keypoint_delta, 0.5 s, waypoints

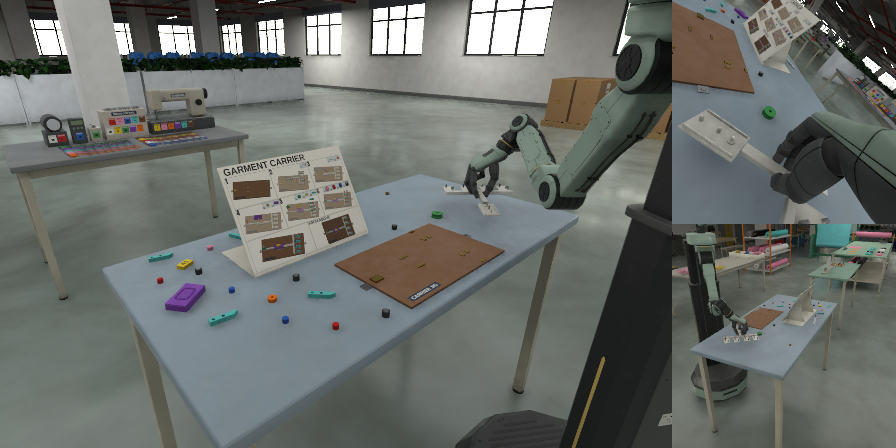R 526 464 1365, 4 100 0, -99 4 10, 13, tips 21 39 148, 32 71 151, 8 71 149, -14 52 67. Base. Camera 1387, 0 40 92, 100 0 0

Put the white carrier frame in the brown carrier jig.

R387503340483501491512500502t503519494i498489496m499492496r500500500 B500500500
